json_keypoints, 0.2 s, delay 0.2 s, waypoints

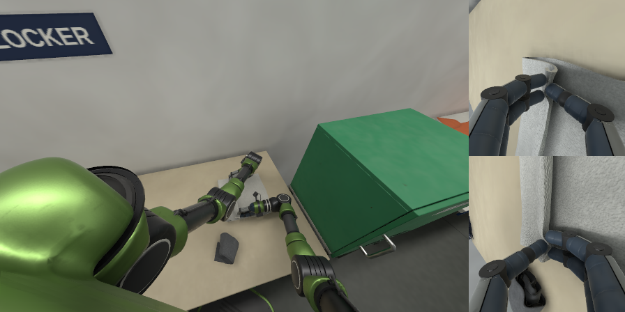R 443 181 834, -33 67 -66, 48 -48 -73, 0, tips 0 -8 143, 12 7 145, -12 7 144. L 615 328 835, -37 65 -66, 48 -48 -74, 0, tips 0 7 143, 12 -9 146, -12 -10 146. Base. Head 28 46. Camera 106 39 1664, 61 33 -72, 47 -88 0
{"right": {"points": [482.3, 100.1, 913.5, 437.8, 185.9, 841.6, 447.4, 176.3, 827.0], "thumb": [0.0, -7.8, 143.1], "index": [11.5, 7.1, 144.5], "middle": [-11.5, 7.4, 144.3]}, "left": {"points": [659.1, 249.4, 914.9, 619.9, 323.0, 828.0, 610.3, 332.6, 842.8], "thumb": [0.0, 7.4, 143.2], "index": [11.5, -9.0, 145.9], "middle": [-11.5, -9.6, 145.8]}, "base": [0.0, 0.0, 0.000], "head": [0.488, 0.803]}

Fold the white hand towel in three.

{"right": {"points": [484.9, 97.5, 910.7, 439.9, 183.6, 839.5, 449.4, 174.0, 824.7], "thumb": [0.0, 2.0, 138.2], "index": [11.5, 0.9, 141.8], "middle": [-11.5, 0.3, 141.5]}, "left": {"points": [661.5, 247.0, 912.4, 622.5, 321.0, 825.8, 612.9, 330.6, 840.6], "thumb": [0.0, -2.2, 139.1], "index": [11.5, -0.9, 141.7], "middle": [-11.5, -1.0, 141.8]}, "base": [-0.8, 0.3, 0.001]}
